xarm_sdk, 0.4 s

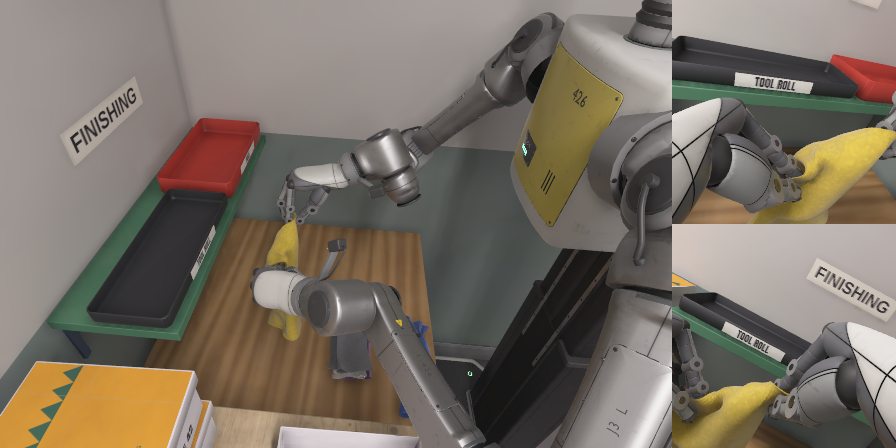R 552 0 371, 37 19 -91, 93 1 38, 0, tips 18 46 135, 25 55 136, 6 50 133, -11 51 131. L 558 88 311, 4 -74 -67, -100 -6 0, 0, tips 17 -40 136, 26 -54 136, 7 -56 137, -11 -51 132. Base. Camera 437 574 885, 3 -75 -66, -100 -8 4
right.set_servo_cartesian([551.6, -0.5, 371.3, 157.4, -10.0, 94.9])
right.set_gripper_position(0)
right.move_thumb(17.6, 45.7, 135.4)
right.move_index(25.2, 55.1, 136.0)
right.move_middle(5.8, 49.8, 133.2)
right.move_ring(-11.1, 51.1, 131.1)
left.set_servo_cartesian([557.6, 88.1, 311.3, 179.7, -48.0, -86.5])
left.set_gripper_position(0)
left.move_thumb(16.6, -39.7, 135.8)
left.move_index(26.0, -53.9, 135.7)
left.move_middle(7.4, -55.8, 137.1)
left.move_ring(-11.1, -51.1, 131.7)
base.move(0.0, 0.0, 0.0)

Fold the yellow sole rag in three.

right.set_servo_cartesian([551.6, -0.2, 371.3, 157.4, -9.9, 95.0])
right.move_thumb(20.3, 66.2, 127.6)
right.move_index(21.9, 42.8, 131.2)
right.move_middle(6.4, 49.0, 133.3)
right.move_ring(-11.1, 51.4, 130.8)
left.set_servo_cartesian([553.8, 109.1, 314.7, 179.7, -48.0, -86.5])
left.move_thumb(18.5, -55.6, 130.9)
left.move_index(22.9, -44.7, 132.3)
left.move_middle(6.3, -49.0, 133.9)
left.move_ring(-11.1, -51.7, 131.6)
